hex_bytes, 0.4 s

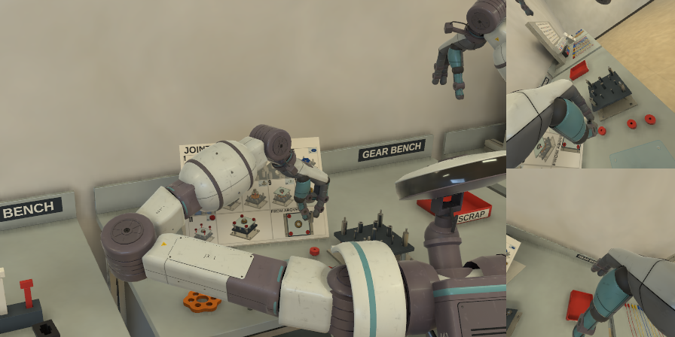R 550 500 1776, 0 100 0, -14 0 99, 119, tips 21 -13 152, 30 130 154, 6 130 155. L 171 807 1593, 3 100 2, -86 4 -52, 0, tips 22 -44 153, 24 -74 154, 9 -55 82. Base. Camera 959, 1 39 92, 100 -2 0

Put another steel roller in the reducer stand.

8008008008008008000008008008008008008008008008009AC35E86E7F37FC870FFF800800800800800800800800800800800800
